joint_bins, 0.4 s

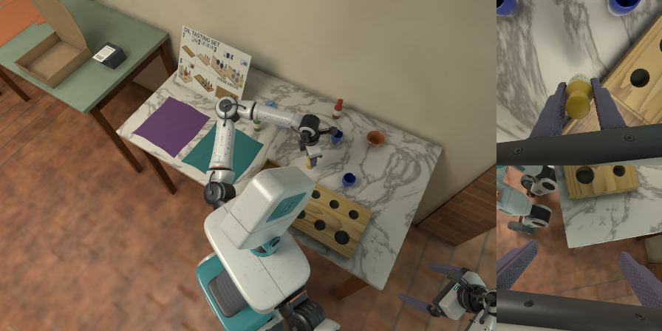R joints 139 69 -115 88 -49 104 -70, 399 -350 220, -4 42 -91, 100 9 0, 128. L joints 120 49 -106 107 -74 85 35, 462 214 113, 14 -5 -99, -35 -94 0, 37. Torso joints 225. Base. Camera -59 -219 1246, 22 43 -87, 83 -55 -6

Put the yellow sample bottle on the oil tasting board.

128 128 128 128 128 128 128 255 126 110 138 142 132 123 136 54 128 128 128 128
